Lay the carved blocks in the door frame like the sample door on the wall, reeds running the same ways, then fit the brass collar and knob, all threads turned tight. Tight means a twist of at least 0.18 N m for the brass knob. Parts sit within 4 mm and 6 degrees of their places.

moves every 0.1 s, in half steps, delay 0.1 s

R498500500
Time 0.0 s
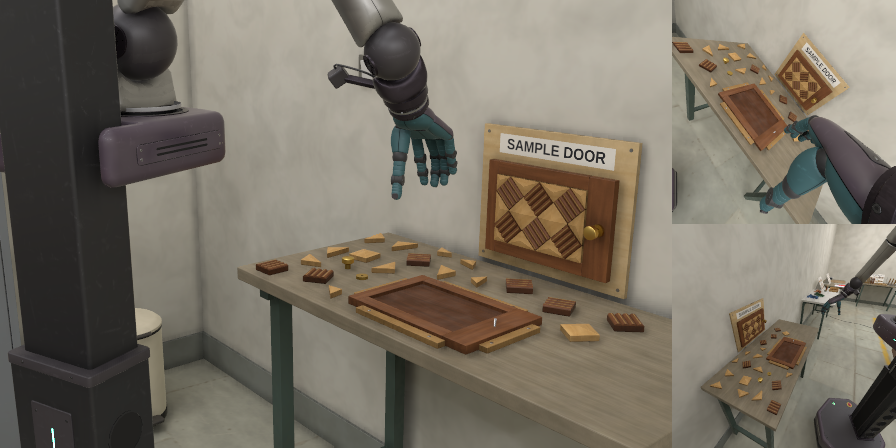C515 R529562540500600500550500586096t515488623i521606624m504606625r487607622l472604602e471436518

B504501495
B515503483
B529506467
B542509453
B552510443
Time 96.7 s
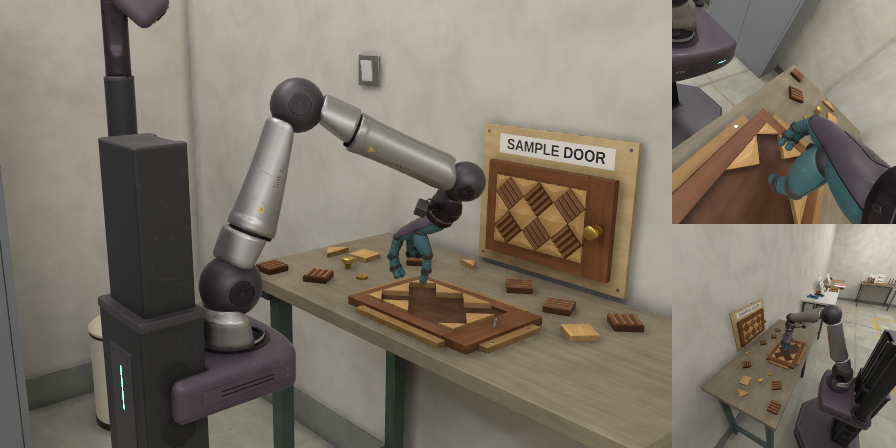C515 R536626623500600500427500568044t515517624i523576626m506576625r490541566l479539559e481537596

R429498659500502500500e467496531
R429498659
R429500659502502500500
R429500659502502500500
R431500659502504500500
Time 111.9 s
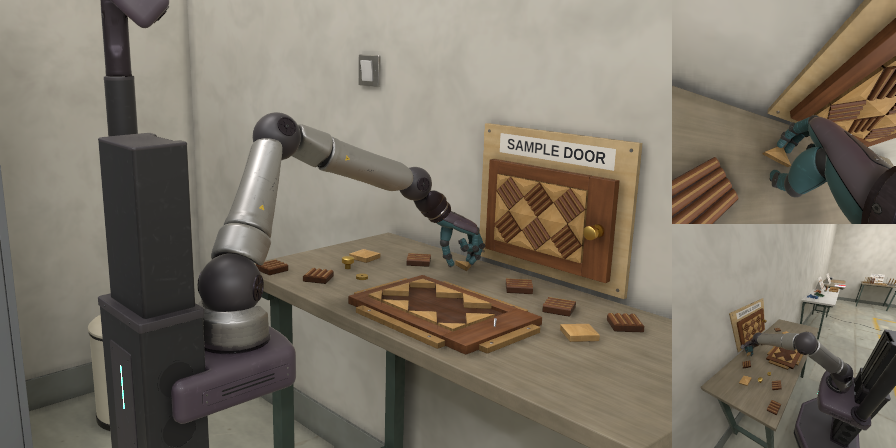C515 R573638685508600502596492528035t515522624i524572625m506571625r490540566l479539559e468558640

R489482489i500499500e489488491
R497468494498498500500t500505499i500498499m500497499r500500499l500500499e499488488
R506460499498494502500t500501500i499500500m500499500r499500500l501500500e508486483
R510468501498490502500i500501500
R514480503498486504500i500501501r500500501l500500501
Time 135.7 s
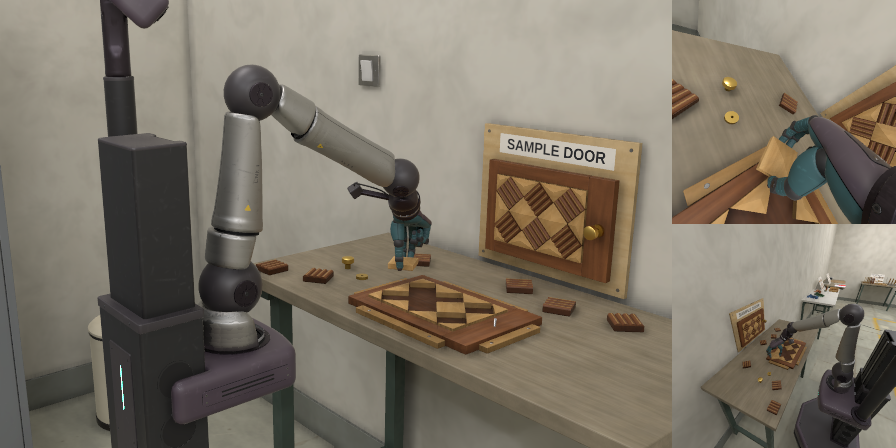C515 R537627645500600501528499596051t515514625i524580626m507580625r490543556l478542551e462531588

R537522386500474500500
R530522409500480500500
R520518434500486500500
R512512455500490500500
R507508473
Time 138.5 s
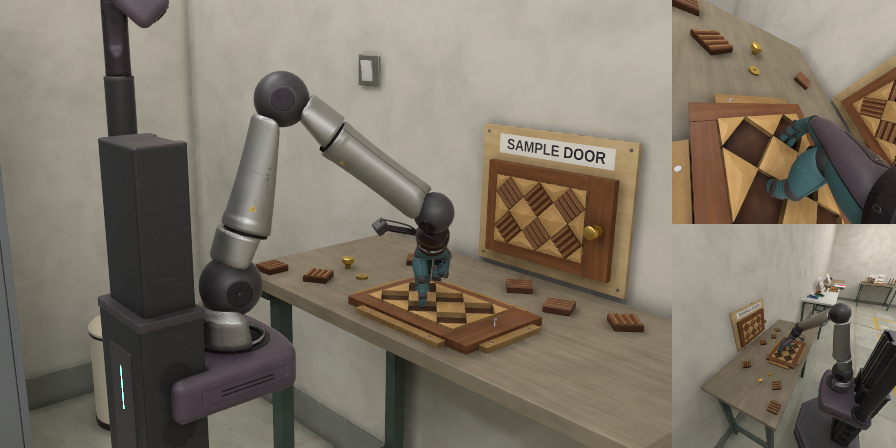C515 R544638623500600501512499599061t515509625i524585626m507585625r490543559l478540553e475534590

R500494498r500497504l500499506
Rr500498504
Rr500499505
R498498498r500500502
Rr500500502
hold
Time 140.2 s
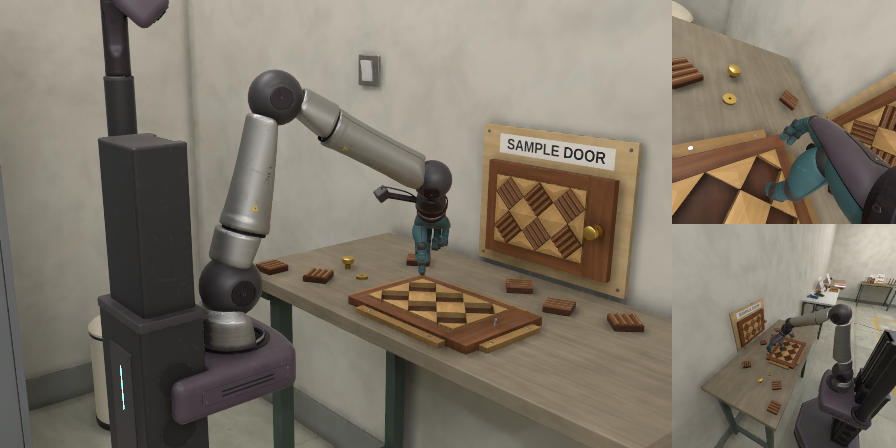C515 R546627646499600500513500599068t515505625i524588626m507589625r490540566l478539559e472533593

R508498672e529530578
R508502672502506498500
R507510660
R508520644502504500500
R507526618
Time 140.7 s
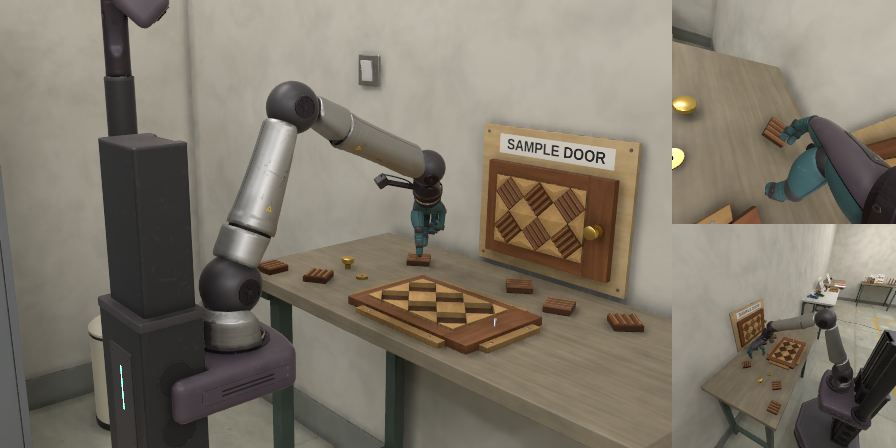C515 R549627680500600500517500599068t515505625i524588626m507589625r490540566l478539559e478539607

R505526592502504500500
R504522564
R502516542
R502508524
hold
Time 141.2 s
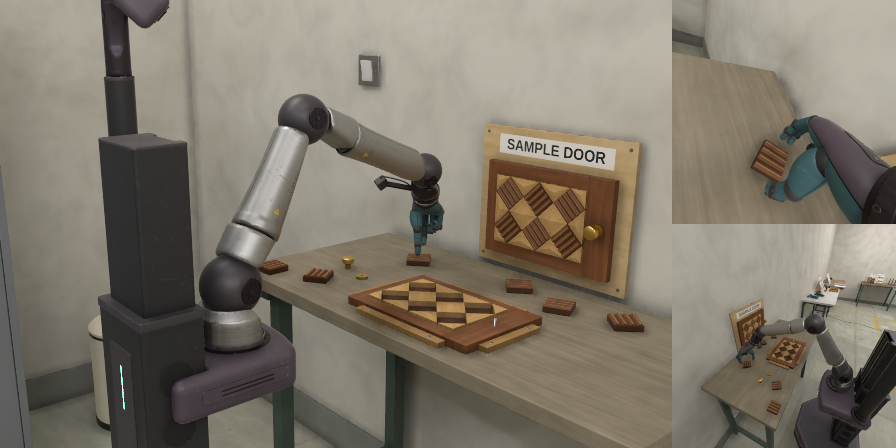C515 R550632696500600501518499598068t515505625i524588626m507589625r490540566l478539559e483546618

R500500504
hold
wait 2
R500514496
R500530496t500504500i500496500m500496500
R500538496i500498500m500497500r500500499
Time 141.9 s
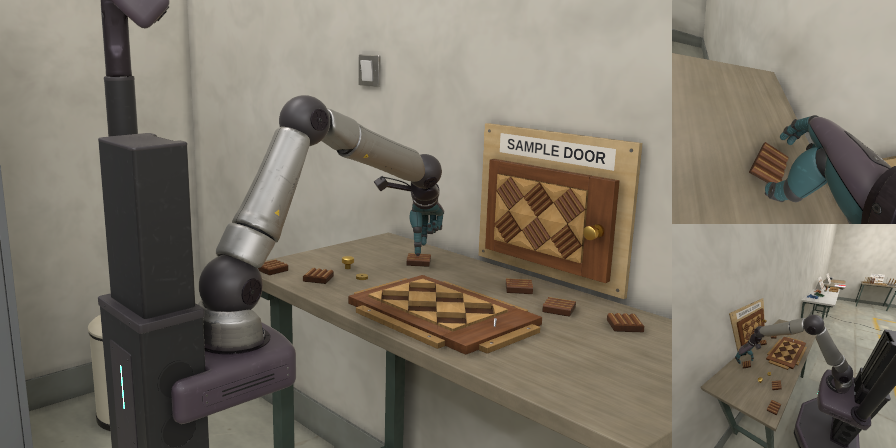C515 R550633697500600501519499598068t515505625i524588626m507589625r490540566l478539559e484547619

R500536496i500497500m500497500r500501500
R500526498t500505500i500498500m500497500r500500499
R500516498t500503500i500496500m500495500r500500501
Rt500504500i500496500m500495500
Rt500504500i500496500m500495500
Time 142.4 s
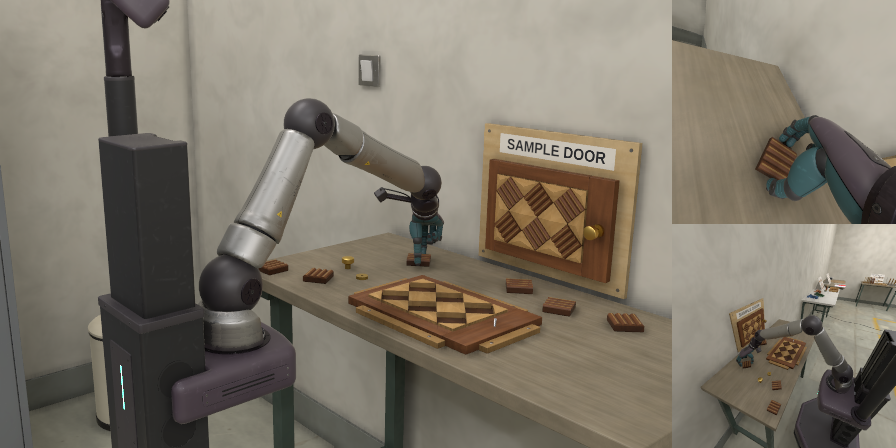C515 R550639697500600501519499598058t515511625i524584626m507583625r490540566l478539559e486549620

Ri500496500
Rt500502500i500499500m500498500r500500499
Rt501510499i499496500m499495499r500500497l501501498
R500500498t501517498i499493499m499492498
Rt501518497i499491499m500491498r500500497l501501497
R500496498t501519497i500489499m500489498r500500497
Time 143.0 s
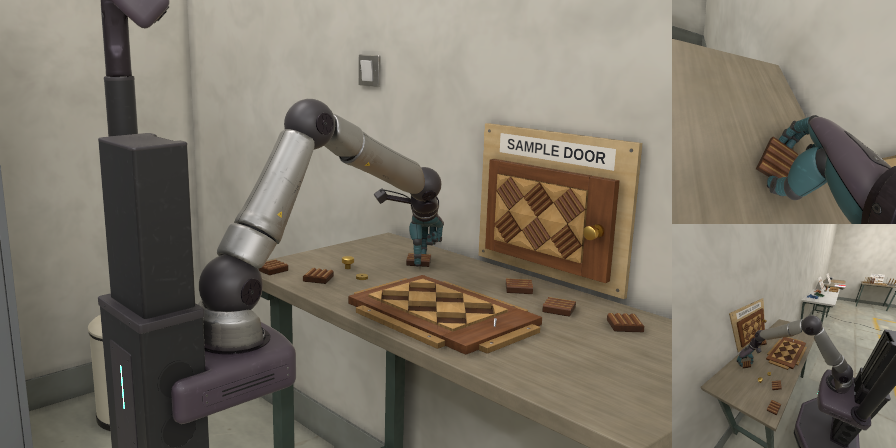C515 R550640697500600501519499598051t515514625i523580626m506580625r490540564l479540558e486549620

R500476498t501518497i500490499r500500497l501500498
R497454494t500516498i500491499m500491498r500500497l500500498
R494440482t500515498i499493499r500500497l500500498
R490440463t500513498m500493498l500500498
R484446433500498500500t500512499i499494500m499493499r500501497l500501498
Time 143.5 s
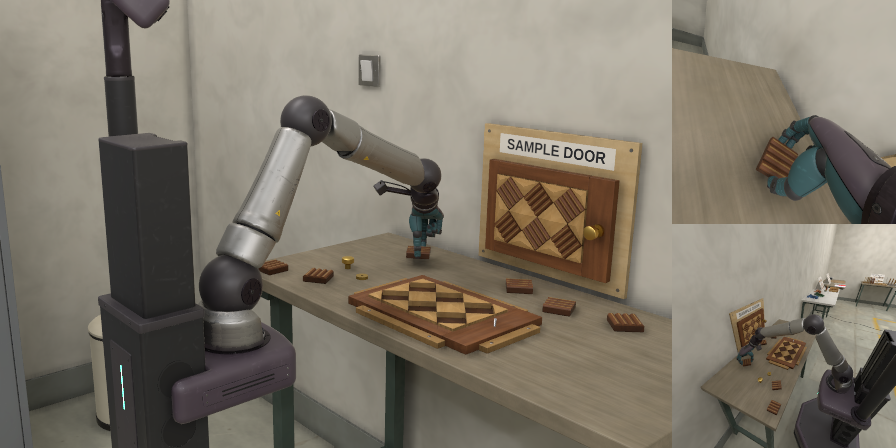C515 R550634696500600501518499598051t515513624i524579625m507579625r490540560l479540554e484547619

R477454402i500495500m500494499l500501498e458454438
R468466372500496500500t501512499l500501498e450448422
R460480349500496500500i500495499m500494499r499501498e448450413
R456492335500494500500t501511499l500501499e445454409
R454498332r499501499
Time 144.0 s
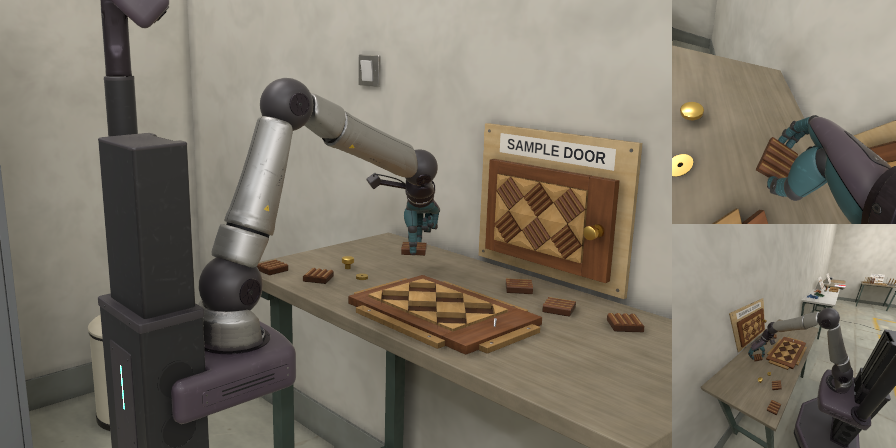C515 R544626674500600502517498599051t515513624i524579626m507579625r490541557l478541551e476538606

R454500330498494500500r500502499
R454502332
R457508341498494502500t500512499
R460514357
R469520380500496502500
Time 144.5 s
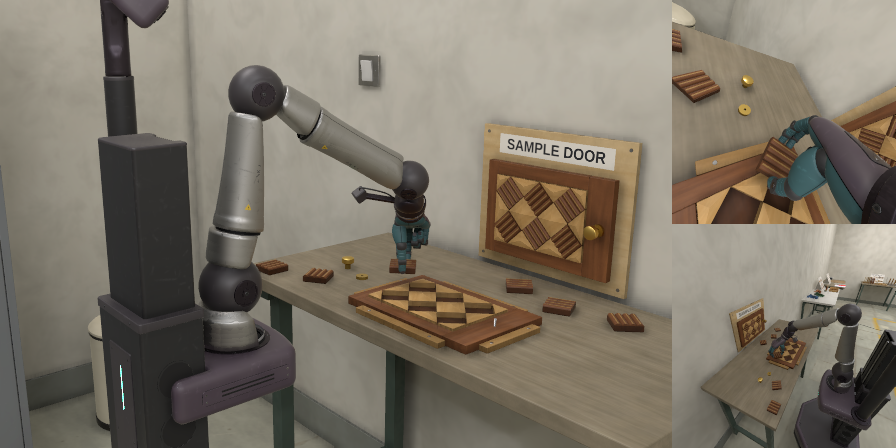C515 R535627641501600501513499599051t515513625i524579625m507579625r490543556l478542551e464531589

R473522406
R482518433
R488512455498498500500
R493506473
hold
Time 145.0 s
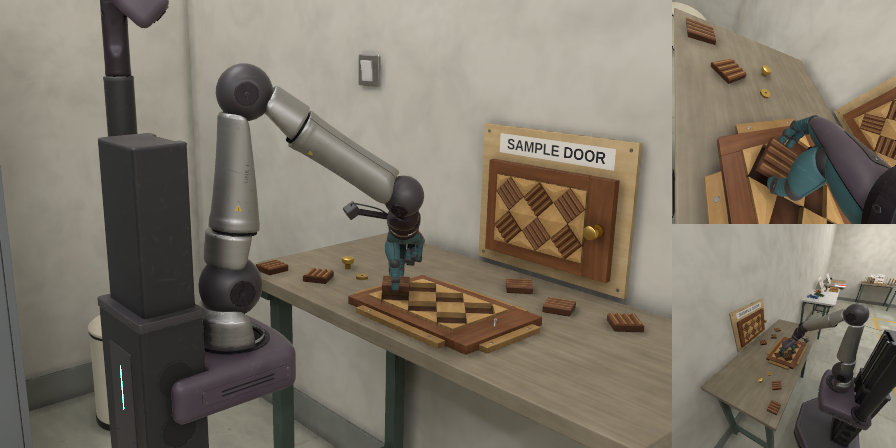C515 R530630625500600502512498599051t515513624i524579625m507579625r490543556l478542551e459530584

hold
hold
R500500498
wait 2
R498508500
R496516500500502498500
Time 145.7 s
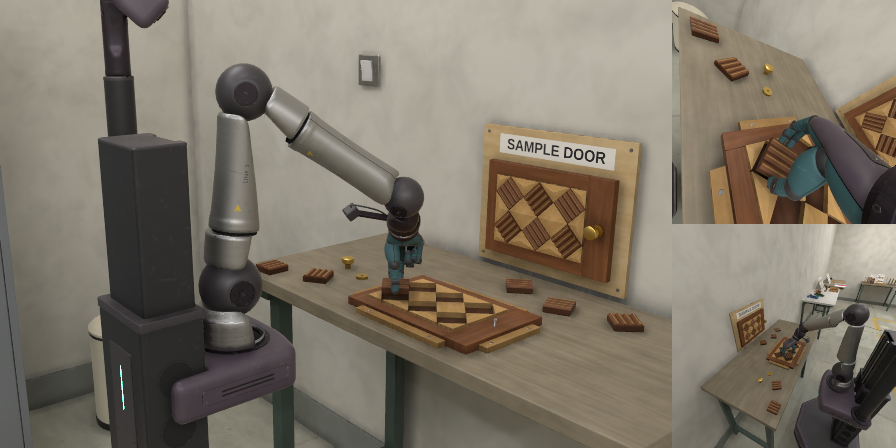C515 R530631624500600501511499599051t515513624i524579625m507579625r490543556l478542551e459530584

R496518500
R498514500
R500510498
R500506498t501509499i499496500m500495499
Rt500503500i500499500m500498500
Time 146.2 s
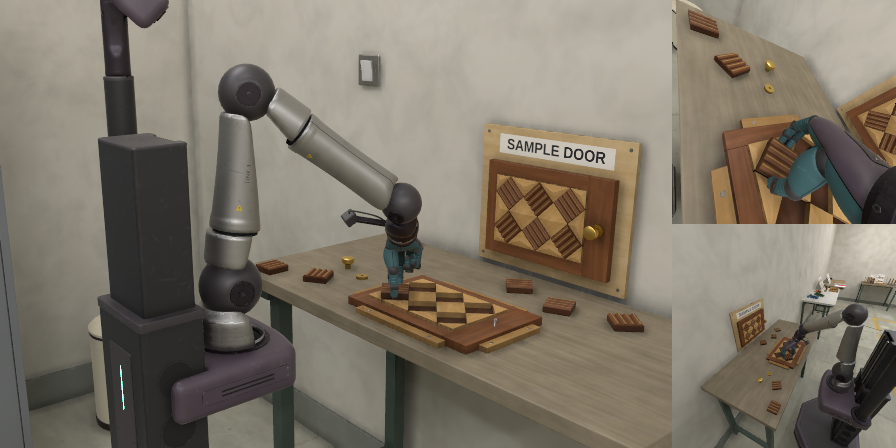C515 R530634624501600501512499599051t515513624i524579625m507579625r490543556l478542551e460530584

Rt500499500i500501500m500501500
Rt500497500i500503500m500503500
Rt500496500i500504500m500505500
hold
Rt500497500m500502500
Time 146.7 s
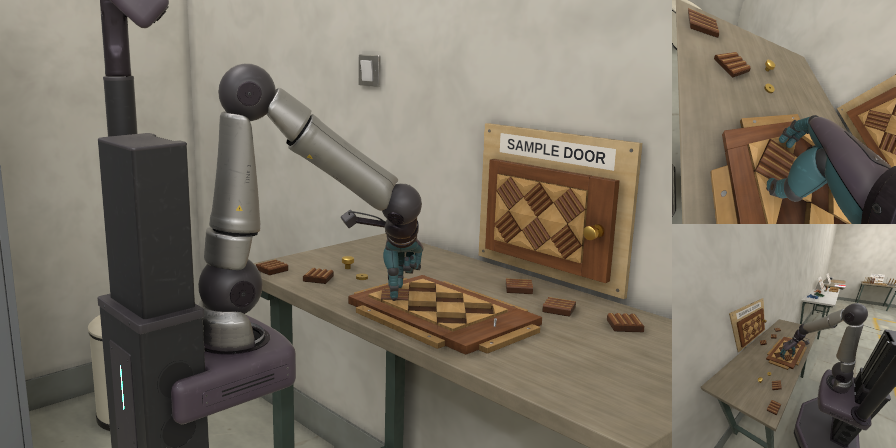C515 R530634624501600501512499599058t515510625i524583625m507583625r490543556l478542551e460530584

Ri500501500
Rt500498500
R500498500t500498500
R500496500
hold
Rt500501500r500498504l501498502
Rt500502500r500499504l501497503
Rr500498507l501498506
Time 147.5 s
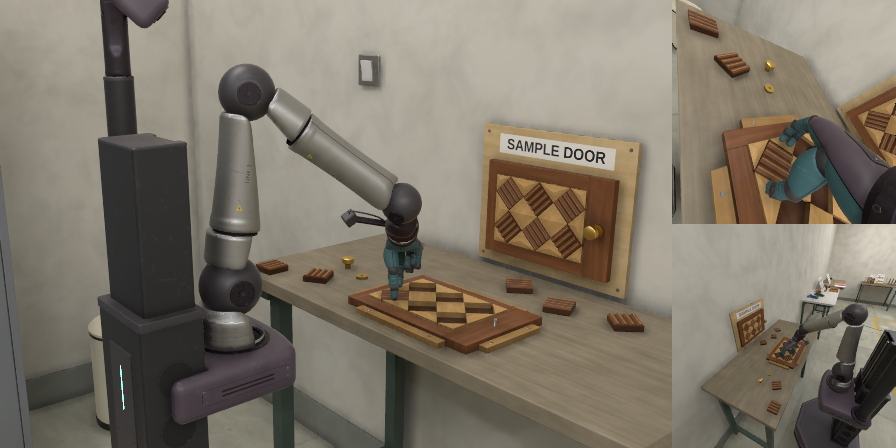C515 R530634625501600501512499599063t515507625i524584625m507584625r490543556l478541551e460530584

Rr500500504l500499505
hold
R498494498r500500502l500500502
R498476498r500500502l500500502
R496456500t500497500i500504500m500504500
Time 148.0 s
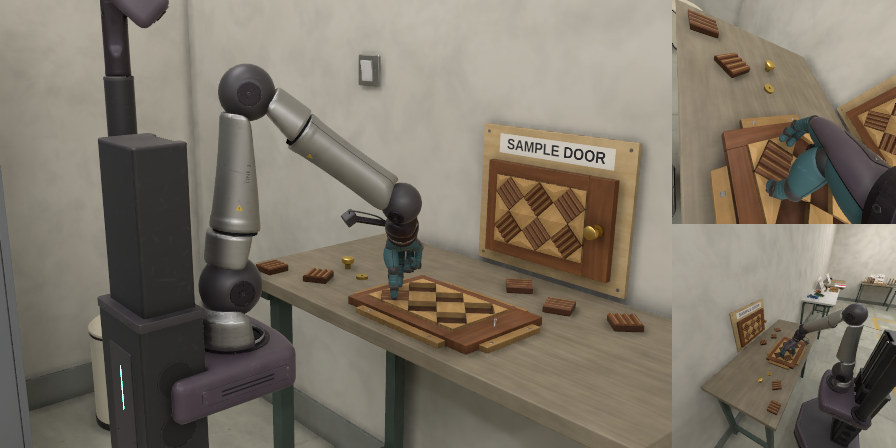C515 R530634625501600501512499599061t515508625i524584625m507584625r490541563l478539558e460530584

R487452509502504500500r500500502
R472460523500508500500t500497500r500499501
R452476545500516500500r500499501
R435488573500524500500
R426496611500532500500
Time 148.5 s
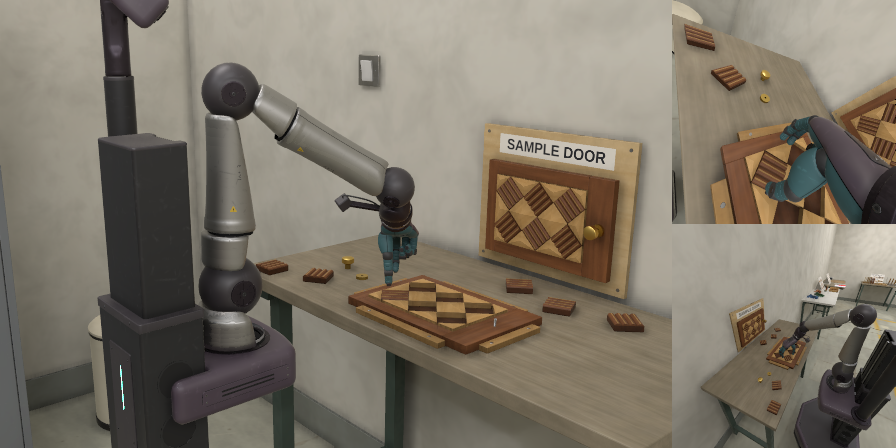C515 R526626628501600501516499599067t515506625i524588625m507588625r490540565l478539559e452529580

R423498642500536500500
R419498644502536500500
R418496628504532500500
R414496609504528500500
R410498591502526500500
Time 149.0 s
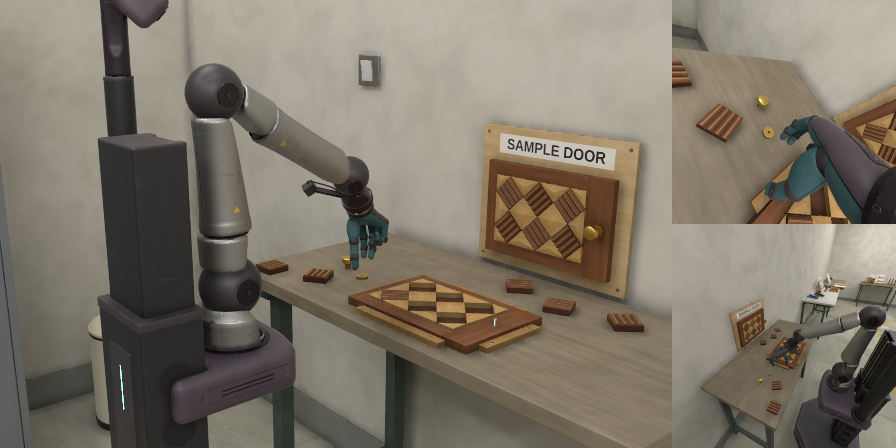C515 R512626653501600500538500593068t515505625i524588625m507588625r490540566l478539559e447530575

R405498575502526500500
R402498566502526500500
R397498554502528500500
R387500541502530500500
R380502529504532500500
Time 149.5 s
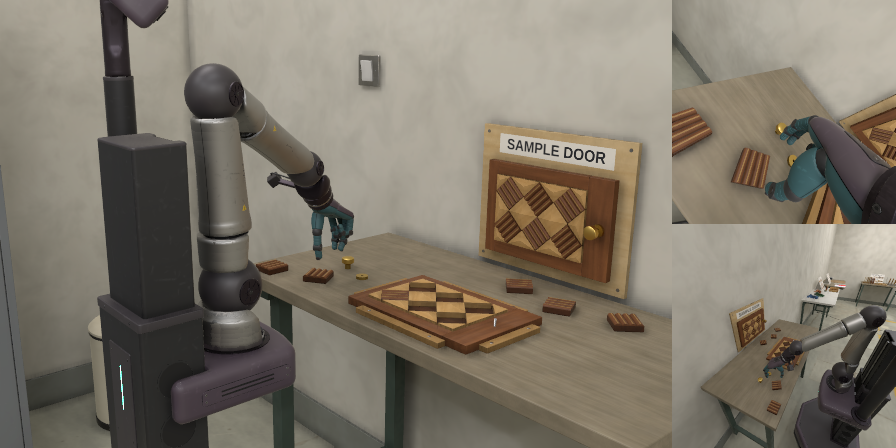C515 R493626668501600499554500584068t515505625i524588625m507588625r490540566l478539559e447530575

R380510531504532500500
R385518539504532500500
R400524546502530500500
R418524548502526500500
R442520542502520500500
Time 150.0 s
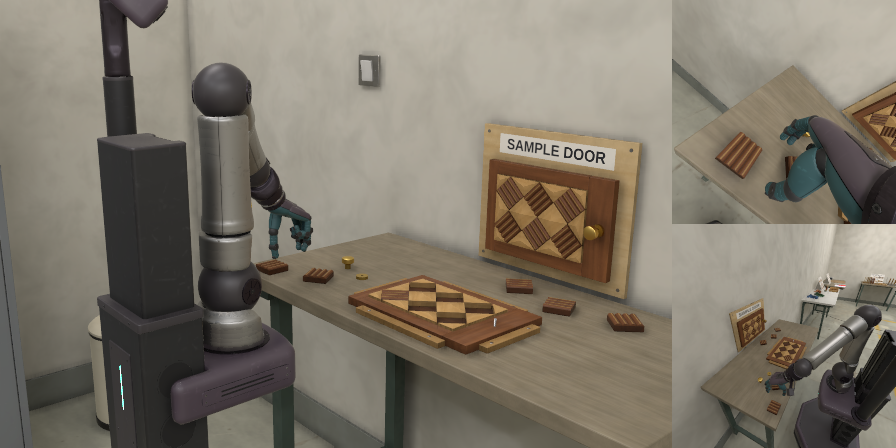C515 R469629676501600500570499571068t515505625i524588625m507588625r490540566l478539559e452529580

R461516530
R476510518502508500500
hold
hold
hold
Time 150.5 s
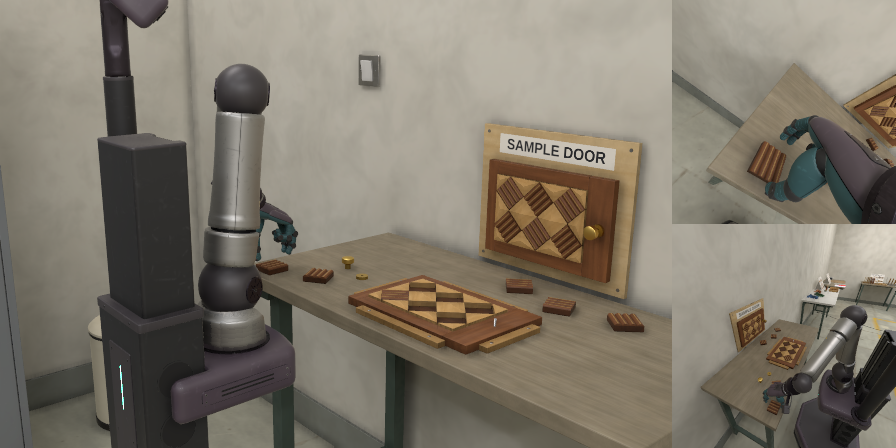C515 R461632683502600501576498564068t515505625i524588625m507588625r490540566l478539559e457531591

hold
R500514500
R500530500t500504500i500497500m500496500
R500540498i500498500m500497500
R500538498t500503500i500497500m500497500
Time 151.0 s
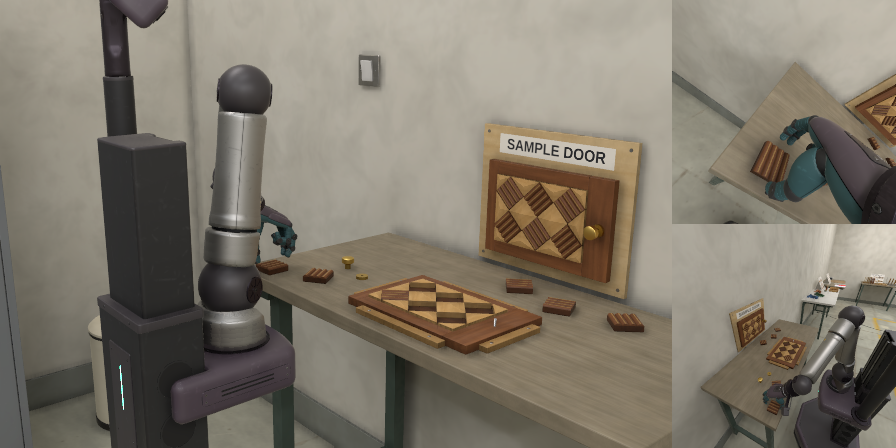C515 R461635683501600501577499564065t515507625i524587625m507587625r490540566l478539559e458531593

R500528498t500505500i500497500m500497500
R502518498t500504500i500495500m500495500
Ri500495500m500495500
Rt500504500i500495500m500495500
Rt500502500i500499500m500498500
